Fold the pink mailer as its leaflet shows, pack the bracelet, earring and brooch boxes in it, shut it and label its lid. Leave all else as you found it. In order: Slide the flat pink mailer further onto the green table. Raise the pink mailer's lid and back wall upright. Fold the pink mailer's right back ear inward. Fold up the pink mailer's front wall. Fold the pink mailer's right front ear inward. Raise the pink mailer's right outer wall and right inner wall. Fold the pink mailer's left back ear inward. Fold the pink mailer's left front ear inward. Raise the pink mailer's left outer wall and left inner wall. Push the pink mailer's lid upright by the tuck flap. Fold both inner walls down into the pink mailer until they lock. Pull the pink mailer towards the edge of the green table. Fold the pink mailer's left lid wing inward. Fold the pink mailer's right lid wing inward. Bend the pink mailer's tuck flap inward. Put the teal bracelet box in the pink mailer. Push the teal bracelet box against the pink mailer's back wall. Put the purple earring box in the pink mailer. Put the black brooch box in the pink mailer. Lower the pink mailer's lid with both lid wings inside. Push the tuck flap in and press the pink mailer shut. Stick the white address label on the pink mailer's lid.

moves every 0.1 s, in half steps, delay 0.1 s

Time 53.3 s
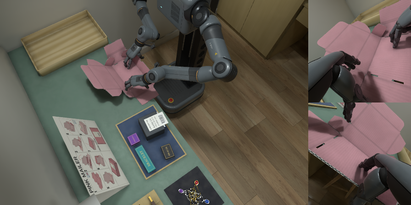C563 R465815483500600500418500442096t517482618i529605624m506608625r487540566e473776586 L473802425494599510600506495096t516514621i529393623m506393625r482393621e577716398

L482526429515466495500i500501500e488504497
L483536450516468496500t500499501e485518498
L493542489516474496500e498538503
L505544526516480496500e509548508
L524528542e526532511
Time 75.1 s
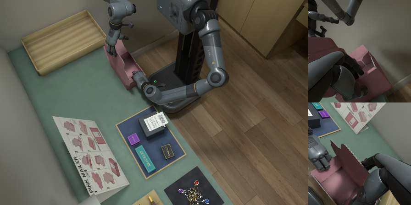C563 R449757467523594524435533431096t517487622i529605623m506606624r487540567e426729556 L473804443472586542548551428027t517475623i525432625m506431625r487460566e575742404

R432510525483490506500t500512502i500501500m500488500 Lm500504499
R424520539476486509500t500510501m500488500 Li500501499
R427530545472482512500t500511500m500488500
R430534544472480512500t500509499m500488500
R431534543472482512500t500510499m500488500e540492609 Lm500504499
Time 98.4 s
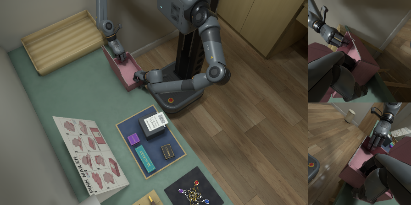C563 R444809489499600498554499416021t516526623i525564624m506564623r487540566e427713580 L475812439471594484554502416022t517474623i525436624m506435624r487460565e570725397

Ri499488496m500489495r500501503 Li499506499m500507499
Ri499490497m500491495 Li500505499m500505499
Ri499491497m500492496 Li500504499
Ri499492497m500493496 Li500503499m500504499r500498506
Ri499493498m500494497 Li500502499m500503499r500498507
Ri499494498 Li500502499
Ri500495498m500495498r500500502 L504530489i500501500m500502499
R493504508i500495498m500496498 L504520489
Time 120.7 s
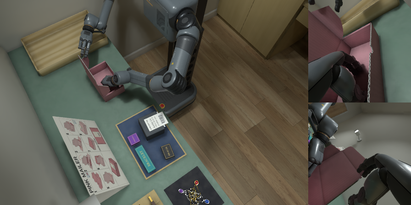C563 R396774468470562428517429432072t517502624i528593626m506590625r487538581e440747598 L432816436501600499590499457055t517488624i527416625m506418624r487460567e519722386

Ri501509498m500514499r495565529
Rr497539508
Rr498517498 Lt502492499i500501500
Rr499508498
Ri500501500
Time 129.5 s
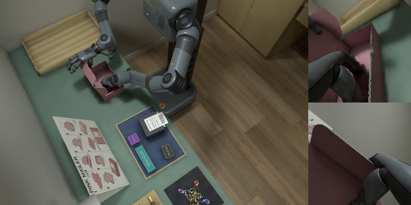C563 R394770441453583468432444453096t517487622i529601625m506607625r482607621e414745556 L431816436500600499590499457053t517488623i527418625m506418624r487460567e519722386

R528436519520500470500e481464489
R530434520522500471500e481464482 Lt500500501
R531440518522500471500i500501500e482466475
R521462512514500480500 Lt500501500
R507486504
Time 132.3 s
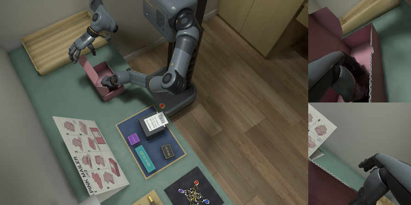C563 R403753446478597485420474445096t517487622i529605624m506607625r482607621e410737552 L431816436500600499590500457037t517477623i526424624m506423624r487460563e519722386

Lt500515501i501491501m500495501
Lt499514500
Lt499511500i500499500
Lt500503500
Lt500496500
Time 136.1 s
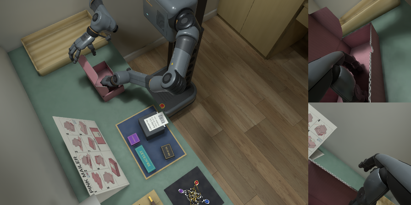C563 R403753447478597485420474445096t517487622i529605624m506607625r482607621e410737552 L431816436500600499590499457055t517488624i527417625m506417624r487460566e519722386

hold
Lm500501500
hold
hold
Li500501500
hold
Lt500503499
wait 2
Lt500501500
Lt500498500m500499500
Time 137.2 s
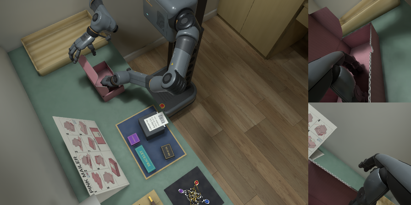C563 R403753446478597485420474445096t517487622i529605624m506607625r482607621e410737552 L431816436500600499590500457056t517490623i527418624m506418624r487460566e519722386

hold
Lt500498501
Lt500498501i500501501
Lt501497501
hold
Li500501500
hold
Lt501498499
hold
Li500502499
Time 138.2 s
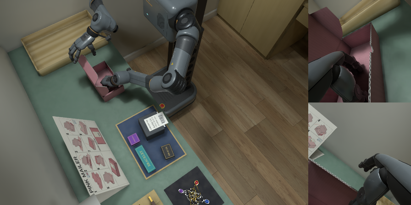C563 R403753447478597485420474445096t517487622i529605624m506607625r482607621e410737552 L431816436500600499590499457053t517488623i527418625m506418624r487460566e519722386

Lt500499500
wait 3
Lt499500500i500499500
Lm500501500
Lt499501500
Li500499501m500501501
hold
Li500498501
hold
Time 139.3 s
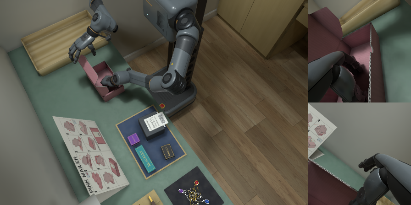C563 R403753447478597485420474445096t517487622i529605624m506607625r482607621e410737552 L431816436500600499590500457053t517488623i527419625m506418625r487460566e519722386

Li500498500
hold
Lm500501500
hold
hold
Lt500501500
hold
Li500499499m500501499
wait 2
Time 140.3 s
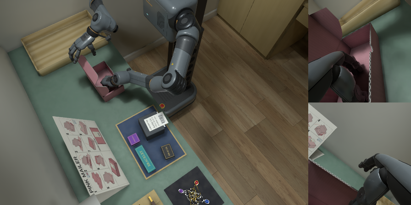C563 R403753447478597485420474445096t517487622i529605624m506607625r482607621e410737552 L431816436500600499590499457054t517488623i527418624m506419624r487460566e519722386

Lm500499500
Lt501501501i500501501
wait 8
Lt501502499i500500499
hold
hold
Li500501500
hold
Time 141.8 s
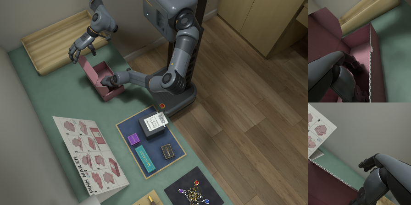C563 R403753446478597485420474445096t517487622i529605624m506607625r482607621e410737552 L431816436500600499590499457055t517489623i527418624m506418624r487460566e519722386

Lm500500501
hold
Lt500500501
R497504505501498498500 L500496500t500502501i500498501m500496501
R481518535502490497500 L497460501500498500500t500507501i501494501m500491501
R464532569500480496500 L494418503500498504500t500506500m500492500
R458538587500476493500 L497398512502496513500t500503499m500497499
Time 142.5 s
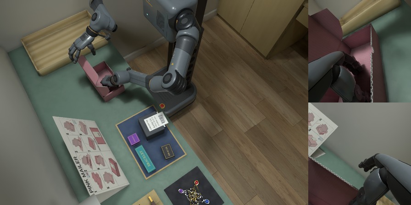C563 R400756451481597485423476441096t517487622i529605624m506607625r482607621e412736565 L431810435499600499591500458064t517494624i527414625m506413625r487460566e521717385

R459540590500476493500e539454627 L507400516503492518500t500500499
R459540585501476494500 L521412496505488519500
R459540581501476494500 L536428470507484516500
R459542578501476494500 L549452445506482510500
R464542576501476494500 L556470429504480505500
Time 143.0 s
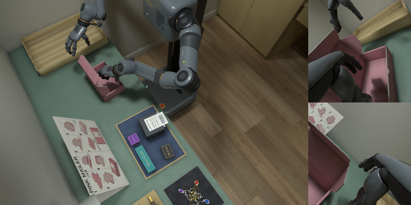C563 R389767475491598483438481424096t517487622i529605624m506607625r482607621e424720594 L435786433484599502593515468066t517495623i527413625m506412624r487460566e541711382

R497546561503476495500 L559478423504480500500
R536552537506476497500 L560482422504480500500
R566554511510478499500 L561482420504480500500
R582550495513480501500 L561480420503480499500
R588550492513482501500 L560480422503480499500
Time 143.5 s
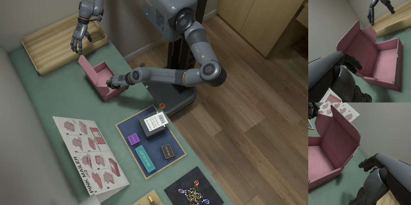C563 R396781486497599487456487411096t517487622i529605624m506607625r482607621e428715599 L452780412482598502598518487066t517495623i527413625m506412624r487460566e565700388

R581546492512484500500 L559480423503480502500
R550528494507490500500 L558480421503478502500
L558482421503478499500
R501500498500498500500 L555486419503480499500
L546494414503480499500
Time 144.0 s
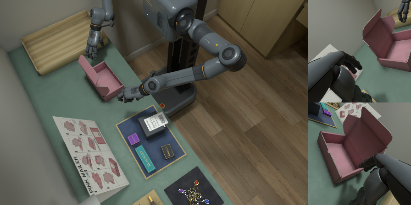C563 R410788485497600494465494406096t517487622i529605624m506607625r482607621e428721598 L468775390481598502598519508066t517495623i527413625m506412624r487460566e580688398

R499500502 L532510410503482495500
L517524408501484491500
L511532407501482491500
L510532404500482493500
L512532405500484493500
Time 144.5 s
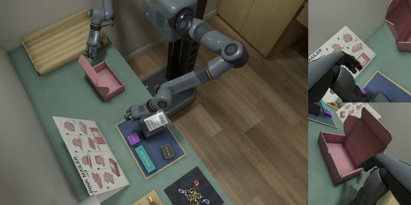C563 R410788485497600494466493406096t517487622i529605624m506607625r482607621e428721598 L475780365486599501596513525066t517495623i527413625m506412624r487460566e577690396

L512530405499484490500
L510530404499482490500e466522475
L510530404500482493500
L508528403500484493500
L512534405499484490500
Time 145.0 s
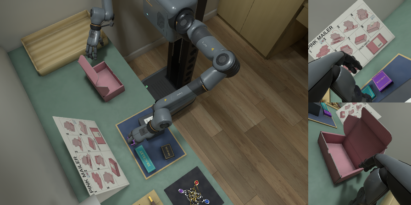C563 R410788485497600494466493406096t517487622i529605624m506607625r482607621e428721598 L479789339494600500592506540066t517495623i527413625m506412624r487460566e568698389

L510532404498482492500
L511530411500484493500
L507518444499490495500
hold
hold
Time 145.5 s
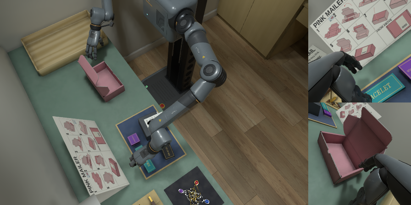C563 R410789485498600494466493406096t517487622i529605624m506607625r482607621e428721598 L481796318500600499586500550066t517495623i527413625m506412624r487460566e559705385

hold
L500500500500500500500
hold
hold
hold
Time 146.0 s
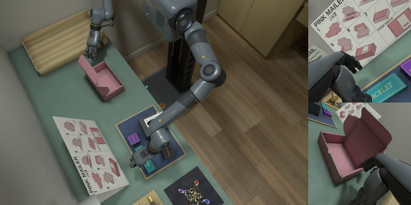C563 R410788485498600494466493406096t517487622i529605624m506607625r482607621e428721598 L481795318500600499586500550066t517495623i527413625m506412624r487460566e559705385

hold
hold
hold
hold
hold
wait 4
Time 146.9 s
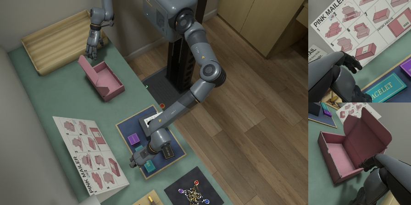C563 R410788485498600494466493406096t517487622i529605624m506607625r482607621e428721598 L481795318500600499586500550066t517495623i527413625m506412624r487460566e559705385

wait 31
L512524512502500501500t500497500m500502500
L522550522t500496500i500503499m500504500
L521560519m500504500
L513558513502500501500i500499500m500501500
L508552507i500501500m500501500
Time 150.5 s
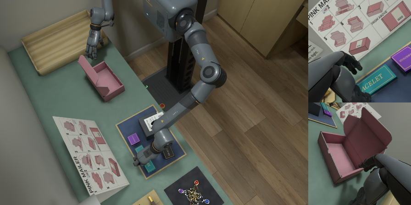C563 R410788485497600494466493406096t517487622i529605624m506607625r482607621e428721598 L485807322500600500586500551060t517491623i527415624m506415624r487460566e559708385

L501540503
L499520502
L500506500
hold
hold
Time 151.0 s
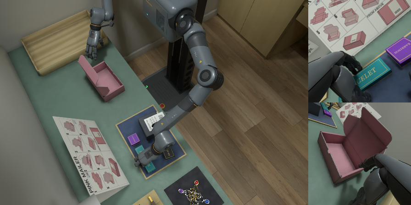C563 R410788485498600494466493406096t517487622i529605624m506607625r482607621e428721598 L485813323500600500586500550059t517491623i527416624m506416624r487460566e557711384

hold
hold
L502498501
L503496502
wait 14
Lt499495500i500504500m500504500
Lt499494500i499506500m500505500
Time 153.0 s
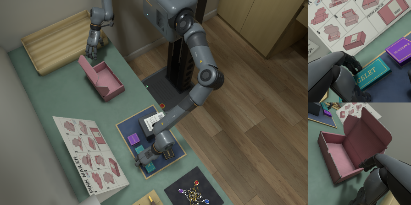C563 R410788485498600494466493406096t517487622i529605624m506607625r482607621e428721598 L486812323500600500586500550058t517491623i527416624m506416624r487460566e558711384

Lm500505500
Lt500495500i500505500m500505500
Li500505500m500505500
Lt500496500m500505500
Lt500501500i500499500m500505500
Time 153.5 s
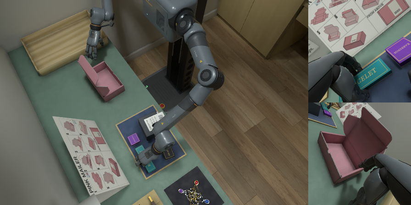C563 R410788485498600494466493406096t517487622i529605624m506607625r482607621e428721598 L486812323500600500586500551043t517484623i526424625m506424625r487460566e558711384

Lt500499500i500501500m500501500
Lt501494500i500502500m500501499r500500499
Lt501489499i500505500m500503499r500500497
Lt501489499
Lt501489499i499506499m500506499r500500497
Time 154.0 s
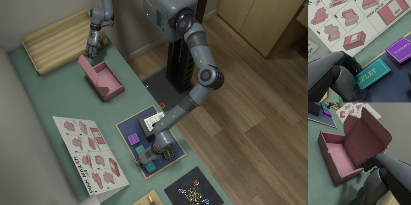C563 R410788485498600494466493406096t517487622i529605624m506607625r482607621e428721598 L486812323500600500586500550041t517482623i526425625m506425624r487460564e558711384

Li499507499r500500497
Lr500500497
Lr500500497
hold
Lt500489498r500499497
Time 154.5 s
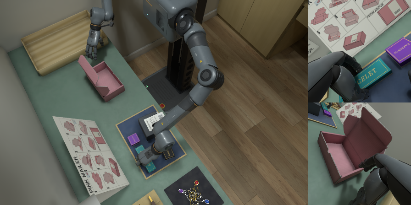C563 R410788485498600494466493406096t517487622i529605624m506607625r482607621e428721598 L486812323500600500586500551040t517482624i526426625m506426625r487460560e558711384

hold
hold
Lr500499499
hold
hold
hold
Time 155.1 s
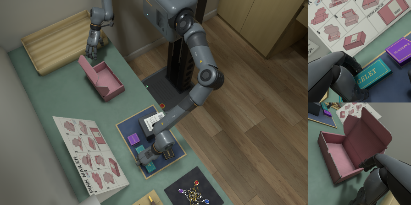C563 R410788485498600494466493406096t517487622i529605624m506607625r482607621e428721598 L486812323500600500586500550040t516482624i526426625m506426625r486457556e558711384

hold
hold
hold
hold
hold
hold
hold
hold
hold
hold
Lt502489499r500499499
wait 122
L498468503
L495436509
L480422526501498498500
L464426546499498497500
L455432557499498497500
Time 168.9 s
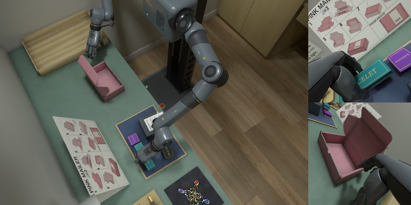C563 R410788485498600494466493406096t517487622i529605624m506607625r482607621e428721598 L482799327501600500586499551040t517482624i526426625m506426625r486457556e563703386

L455444569499498497500
L459464581499498497500
L467482592500496496500
L470494598e505494503
R500500500 L472500599499496497500e500498500
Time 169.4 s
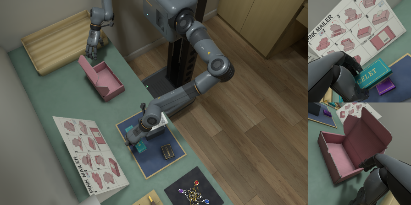C563 R410788485498600494466493406096t517487622i529605624m506607625r482607621e428721598 L472789348504600499584497554040t517482624i526426625m506426625r486457556e567699388

L471502601499496497500e495504497
L471504601500498496500
L472502599502498497500
L472502599501496498500
L472502599499496497500
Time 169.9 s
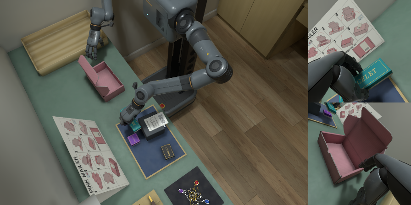C563 R410788485498600494466493406096t517487622i529605624m506607625r482607621e428721598 L464789376507600499582495556040t517482624i526426625m506426625r486457556e563703386

L472502599500496496500
L472502599500496496500e449530484
L472502599499498497500t501488498i500505499m500504500e442530484
L473502598499498497500
L472502599500496496500
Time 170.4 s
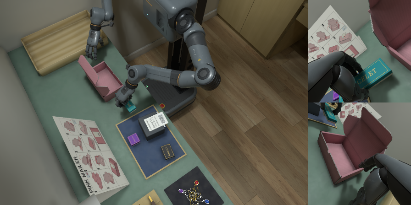C563 R410788485497600494466493406096t517487622i529605624m506607625r482607621e428721598 L456790404510599498580493559040t517482624i526425625m506425625r486457556e548712383

L473502600500496496500
L470502598
L456506590e403542515
L442508579501500505500e406538521
L432512569504502509500e417536527
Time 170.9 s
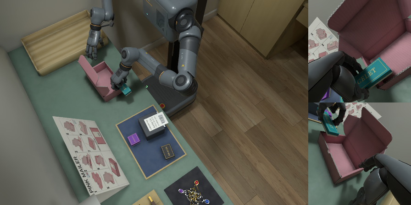C563 R410788485497600494466493406096t517487622i529605624m506607625r482607621e428721598 L446791430512599498579492561040t517482624i526425625m506425626r486457556e524724385

L422514561505502512500e423534531
L418512556504502514500
L425512553504504514500
L453508533
L485502510
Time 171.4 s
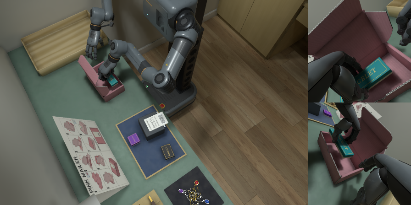C563 R410789485498600494466493406096t517487622i529605624m506607625r482607621e428721598 L425794446501600501581499559040t517482624i526425625m506425626r486457556e506733394

L501498498501500503500
hold
hold
Lt500490498i500506499m500506498
hold
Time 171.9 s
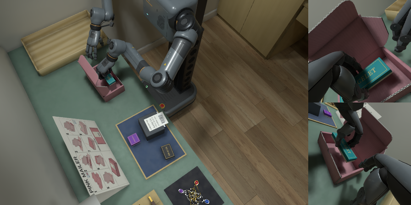C563 R410788485498600494466493406096t517487622i529605624m506607625r482607621e428721598 L425794446500600501581499559040t517482624i526425625m506425626r486457556e507733394

hold
hold
hold
hold
hold
hold
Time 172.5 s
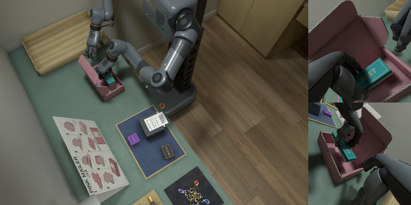C563 R410788485498600494466493406096t517487622i529605624m506607625r482607621e428721598 L425794446500600501581499559040t516482623i526426625m506426625r486457556e507733394

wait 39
Lt502489499
hold
hold
hold
L491530495497500501500
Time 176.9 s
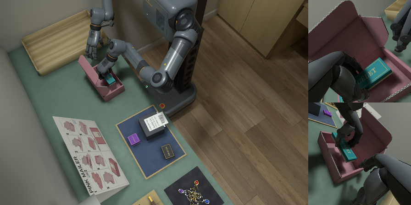C563 R410788485498600494466493406096t517487622i529605624m506607625r482607621e428721598 L425794446500600501581499559040t517482624i526425625m506426625r486457556e507733394

L483560490e492522514
L486570492e494526515
L492564493e497524512
L498554496e498522511
L500542500
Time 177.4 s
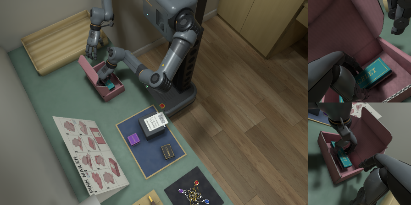C563 R410789485498600494466493406096t517487622i529605624m506607625r482607621e428721598 L422811444500600500581500559040t517482624i526425625m506426625r486457556e505739397

L502524501
Lt500489498
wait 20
Lt499489498i500505500
hold
hold
hold
hold
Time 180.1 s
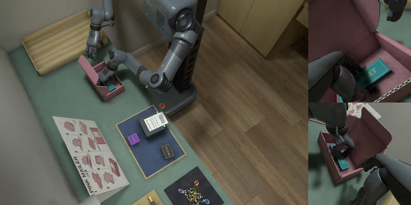C563 R410788485498600494466493406096t517487622i529605624m506607625r482607621e428721598 L422814444500600500581501559041t517483624i526425625m506425625r486457556e505741398

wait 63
Lt501489499
hold
hold
hold
hold
hold
hold
hold
hold
hold
hold
hold
hold
hold
hold
Lt500490498i500505499m500504499
Lt500496500i500502500m500502500
Lt500501500i500499500m500499500
L500502500t500501500m500499500
Lt500501500i500498500m500498500
Lt500502500i500498500m500498500
Lt500504500i500495500m500495500r500500501
Lt500509500i501490500m500491500r500501505
Li501491500m500491500
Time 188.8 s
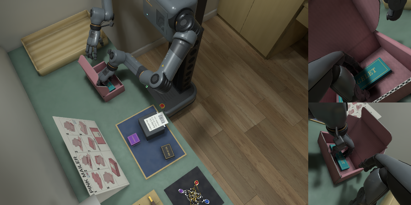C563 R410788485498600494466493406096t517487622i529605624m506607625r482607621e428721598 L422814444500600500581500559050t517487624i527421625m506421625r486457557e505741398

Lr500501505
Lr500501505
Lr500501505
Lr500501504
hold
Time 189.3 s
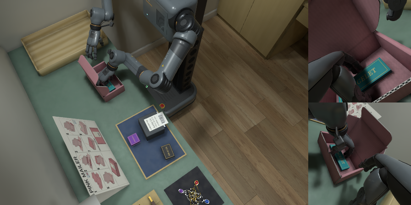C563 R410788485498600494466493406096t517487622i529605624m506607625r482607621e428721598 L422814444500600500581500559064t516494624i527413625m506413625r487459565e505741398

L500498500
L500476500
L502446501500502500500
L509426501500510500500e510458476
L515416497501520498500e519444467
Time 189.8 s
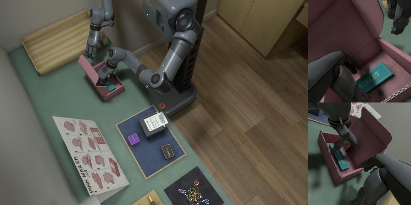C563 R410788485498600494466493406096t517487622i529605624m506607625r482607621e428721598 L423804444500600500583500556064t516494624i527413625m506413625r487460567e506736395

L519408495504530498500e531436463
R502500497500502500500 L525406494505534496500
R515508467505512496500 L532424482504536493500
R533516429510526492500e469604431 L540452468505536491500
R542518404510532492500 L545474455506534490500
